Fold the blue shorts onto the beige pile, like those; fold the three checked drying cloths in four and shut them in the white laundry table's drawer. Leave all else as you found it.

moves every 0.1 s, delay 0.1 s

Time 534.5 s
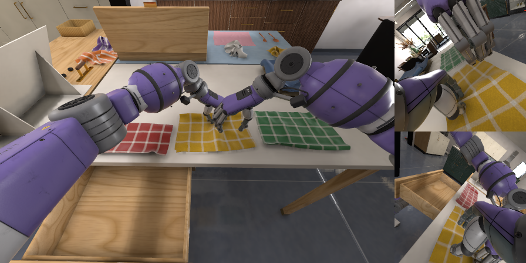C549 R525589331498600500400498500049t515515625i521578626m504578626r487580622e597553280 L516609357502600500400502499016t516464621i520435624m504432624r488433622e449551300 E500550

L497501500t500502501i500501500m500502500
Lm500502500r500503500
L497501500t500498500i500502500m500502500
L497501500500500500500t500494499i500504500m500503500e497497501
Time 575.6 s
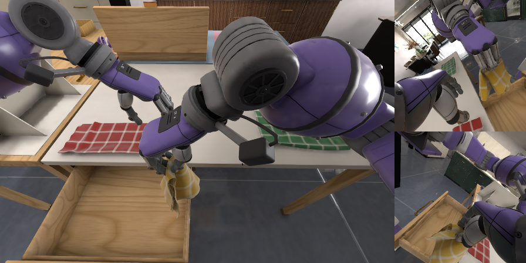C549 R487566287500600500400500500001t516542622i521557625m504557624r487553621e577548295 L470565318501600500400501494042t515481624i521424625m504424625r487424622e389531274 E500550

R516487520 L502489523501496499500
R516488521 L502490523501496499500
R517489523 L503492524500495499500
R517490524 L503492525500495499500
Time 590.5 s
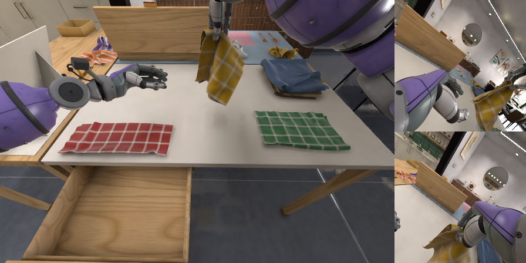C549 R510534362499597526494474596001t514542622i521557625m504557625r487553621e574527299 L473561354596526509509500400036t515477624i521427625m504426625r487427622e385543265 E500550

L505501499500496498500t500498500i500501500m500501500e503460511
L507500499500496499500t500493499i500504500m500502500e507466513
Re501498500 L508502501500495499500t500500501i499500500m499500500e511470514
L513501502500492498500t500503500m500500501
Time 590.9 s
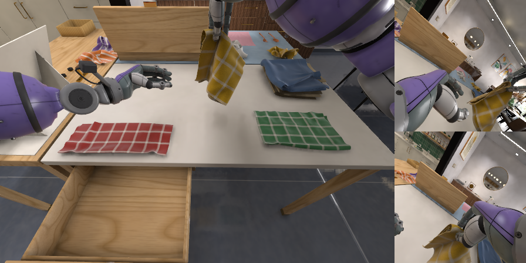C549 R510534362499597526494474596001t514542622i521557625m504557625r487553621e574527299 L476560354596524516516500401031t515474624i521429625m504428625r487427622e386527271 E500550

L520500501501489497500t500502500i500501500m500503500r500503500
L524503501501488497500t500497500m500501500
L525502501501488496500t501491499i500505500m500502499
L523501501501490496500t500501500i500499500m500501500
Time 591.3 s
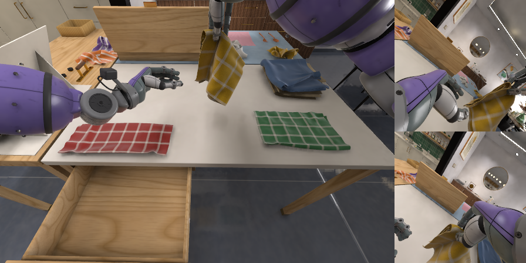C549 R510534362499597526494474596001t514542622i521557625m504557625r487553621e575527299 L484561355594519530530500405030t515475624i521430625m504429625r487429622e394518279 E500550

L520501500501491497500t500497500i500502500m500503500r500502500e518506517
L515500500501493498500t499503500m500502500e513508512
L511501500500495498500t500498500i500502500m500499500
Lt500502500m500501500
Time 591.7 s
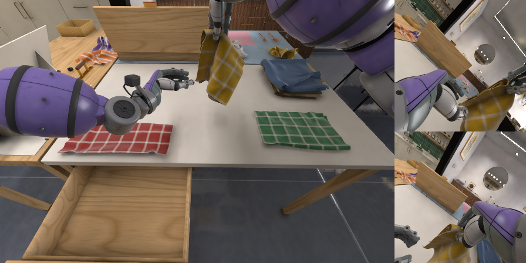C550 R510534362499597526494474596001t514542622i521557625m504557625r487553621e575527299 L491561356590515541542500409026t515473624i521432625m504432625r487431622e401520286 E500550

Lm500501500
L500499500m500501500
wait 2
L501501501
L503501502
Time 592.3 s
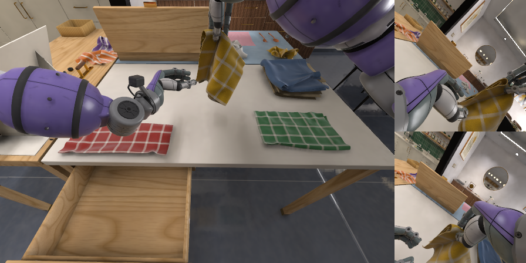C550 R510534362499597526494474596001t514542622i521557625m504557625r487553621e575527299 L492561356590514542543500410027t515474624i521432625m504432625r487432622e402520287 E500550

L505501502
L507501503
L509502504
L510502504
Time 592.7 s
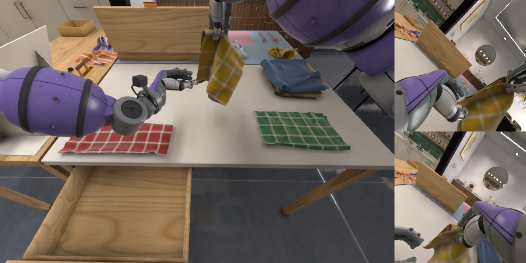C550 R510534362499597526494474596001t514542622i521557625m504557625r487553621e575527299 L494561357590514542542500409027t515474624i521432625m504432625r487432622e405521289 E500550

L511502504
L510502504
L510501503
L511501503
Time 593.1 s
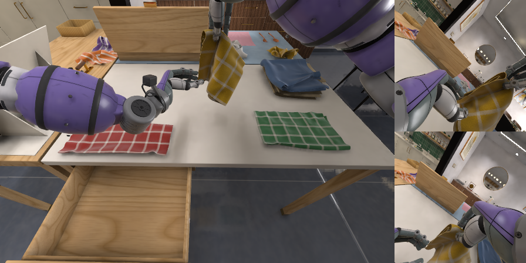C550 R510534362499597526494474596001t514542622i521557625m504557625r487553621e575527299 L498562358590514542542500409027t515474624i521432625m504432625r487432622e408521291 E500550

L510501503
L508501502
L506500501
L505500501
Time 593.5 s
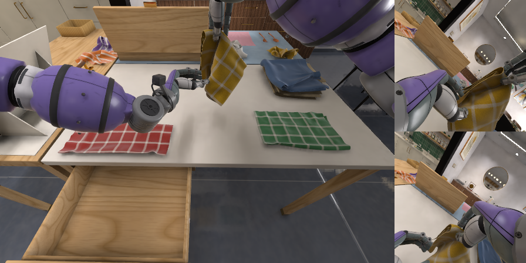C550 R510534362499597526494474596001t514542622i521557625m504557625r487553621e575527299 L502563359590514542542500409027t515474624i521432625m504432625r487432622e411522293 E500550

hold
Lr500501500
Lt500496500i500502500m500501500r500505500
Lt501492498i500504499m500502499
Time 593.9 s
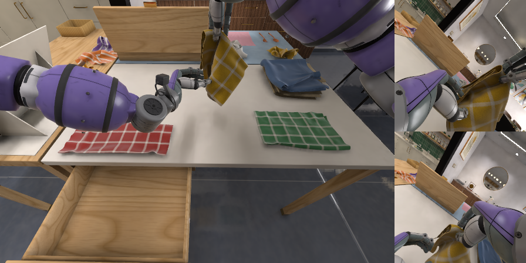C550 R510534362499597526494474596001t514542622i521557625m504557625r487553621e575527299 L504563360590514542542500409027t515474624i521432625m504432625r487432622e412522294 E500550

Lt501492498i500504499m500503499
Lt500503500i500498500m500499500r500496500
Lt499506502
Lm500498501
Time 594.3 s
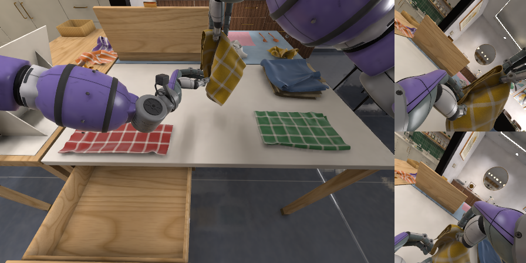C550 R510534362499597526494474596001t514542622i521557625m504557625r487553621e575527299 L504563360590514542542500409018t516468622i521436624m504434624r487436622e412522294 E500550

hold
hold
hold
hold
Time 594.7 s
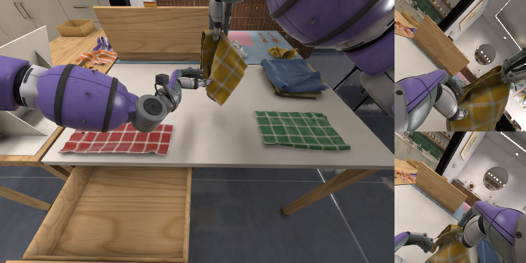C550 R510534362499597526494474596001t514542622i521557625m504557625r487553621e575527299 L503563360590514542542500409027t515474625i521432625m504432625r487431622e412522294 E500550

hold
hold
hold
L500500499
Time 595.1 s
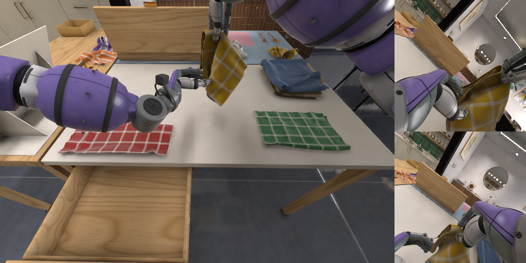C550 R510534362499597526494474596001t514542622i521557625m504557625r487553621e575527299 L503563360590514542542500409027t515474625i521432625m504432625r487431622e412522294 E500550

L500500498
L499500497
L499500496t500499500i500501501m500502500r500502500
L499500495t500495499i500500501m500501500r500505500e501497500
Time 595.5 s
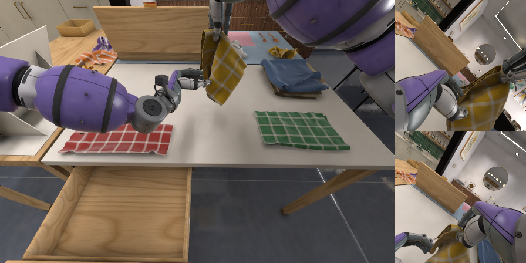C550 R510534362499597526494474596001t514542622i521557625m504557625r487553621e575527299 L503563359590514542543500410027t515474625i521432625m504432625r487431622e412522294 E500550

L499500494t500499500i500502500m500501500r500501500
L500500494
L499500496t500501500r500500499
L499500497i500501500m500501500r500500499
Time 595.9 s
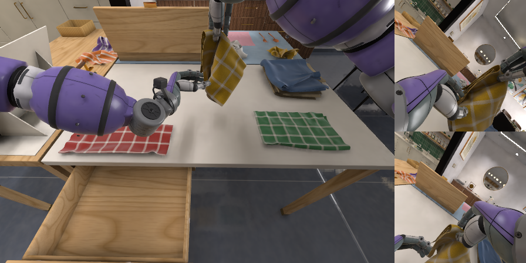C549 R510534362499597526494474596001t514542622i521557625m504557625r487553621e575527299 L503563357590514542543500409024t515472624i521434625m504433625r487433622e411522294 E500550

L499500497r500501500
L500500498m500501500
hold
hold
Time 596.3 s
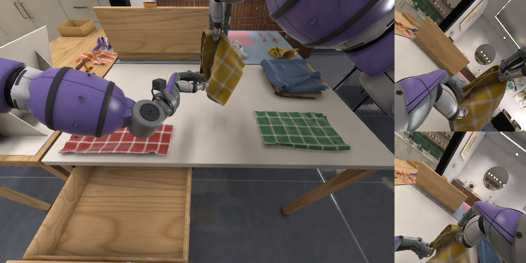C549 R510534362499597526494474596001t514542622i521557625m504557625r487553621e575527299 L503563356590514542543500410023t515472624i521434625m504434625r487434622e411522293 E500550

hold
hold
hold
hold
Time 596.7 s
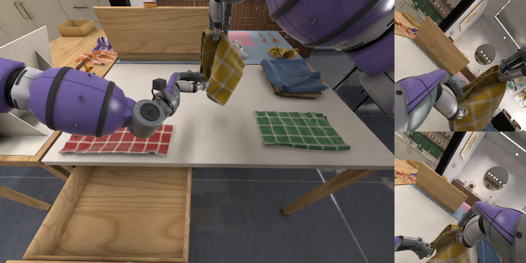C550 R510534362499597526494474596001t514542622i521557625m504557625r487553621e575527299 L503563356590514542543500409023t515472624i521434625m504434625r487434622e411522293 E500550

hold
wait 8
L500500501500499500500
L499500502500498500500
L498500503500497501500
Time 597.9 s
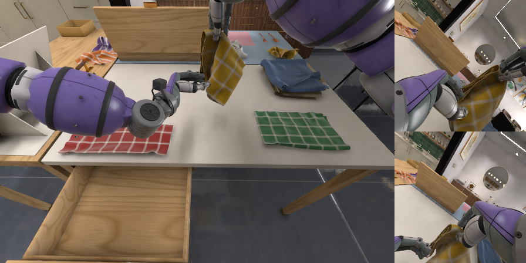C550 R510534362499597526494474596001t514542622i521557625m504557625r487553621e575527299 L503563356589514542543500410023t515472624i521434625m504434625r487434622e411522293 E500550

L498500503500497501500
L498500504500496501500
L498500505500495501500
L499500505500495500500e500509501
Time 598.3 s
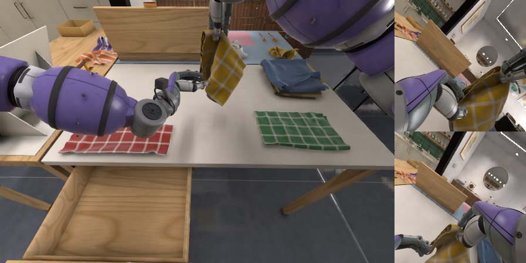C550 R510534362499597526494474596001t514542622i521557625m504557625r487553621e575527299 L502563358587515547548500412023t515472624i521434625m504434625r487434622e413521294 E500550

L500500504500496500500e496517499
L499501503e495515498
L499499502500499500500
L500500500
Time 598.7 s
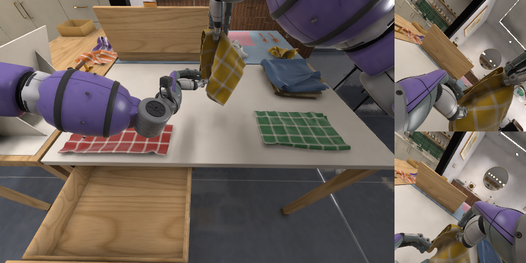C550 R510534362499597526494474596001t514542622i521557625m504557625r487553621e575527299 L501563359584516551552500414023t515472624i521434625m504434625r487434622e412526294 E500550

hold
hold
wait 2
L500500501500501501500
L499500502499503501500
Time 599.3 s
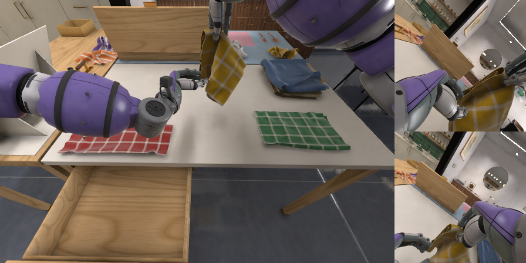C550 R510534362499597526494474596001t514542622i521557625m504557625r487553621e575527299 L501563359585516551552500414023t515472624i521434625m504434625r487434622e411526294 E500550

L499500503499504502500
L499500503499504502500
L499499503499505503500
L498499503499505503500
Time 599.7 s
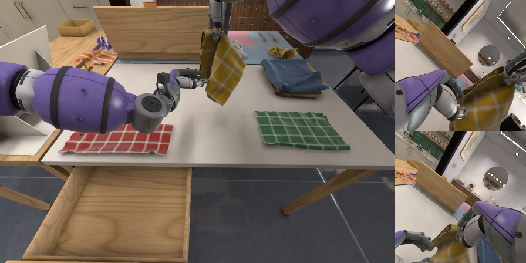C550 R510534362499597526494474596001t514542622i521557625m504557625r487553621e575527299 L501563360587518546547500412023t515472624i521434625m504434625r487434622e410525293 E500550

L498500503499505503500
L499500503499505502500
L500499503499504502500
L500499502499503502500
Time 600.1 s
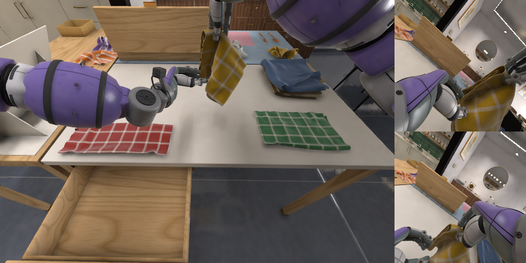C550 R510534362499597526494474596001t514542622i521557625m504557625r487553621e575527299 L501563361589522540540500409023t515472624i521434625m504434625r487434622e409523292 E500550

L500500501
hold
L500500501500501500500
hold
